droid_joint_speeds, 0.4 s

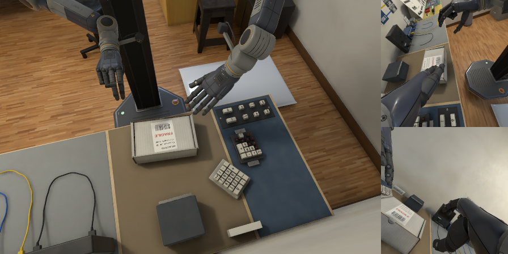R joints -23 -34 -29 107 -106 -54 99, 330 -60 166, 70 -6 -71, 71 -1 71, 70, tips 15 4 124, 24 89 126, 7 89 126, -10 40 66, -22 40 59. L joints 61 84 -116 92 110 -56 -46, 381 238 152, -30 16 -94, -29 92 25, 30, tips 56 -104 74, 27 -143 97, 4 -153 102, -18 -143 100, -40 -122 85. Torso joints 702. Base. Camera 812 36 768, -45 13 -88, 26 97 2

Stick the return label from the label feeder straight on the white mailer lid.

[0.01, -0.01, -0.02, 0.04, 0.02, 0.01, -0.05, 0.27, 0.000, 0.000, 0.000, 0.000, 0.000, 0.000, 0.000, 0.000, 0.000, 0.000, 0.000, 0.000, 0.000, 0.000, 0.000, 0.12, 0.11, 0.05, -0.02, 0.13, -0.12, -0.16, 0.69, 0.000, 0.000, 0.000, 0.000, 0.000, 0.000, 0.000, 0.000, 0.000, 0.001, -0.001, 0.002, 0.000, 0.000, 0.000, -0.013, 0.000, 0.000, 0.000]
